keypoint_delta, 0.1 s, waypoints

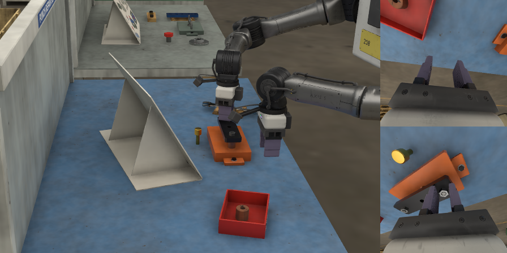R 128 701 1742, 0 100 0, 27 0 96, 25. L 218 647 1387, 0 100 0, -8 0 100, 46. Base. Camera 787, 1 39 92, 100 -2 0

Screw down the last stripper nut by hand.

R500499500523500499476501500 L500500501500500500500500500 B499500500
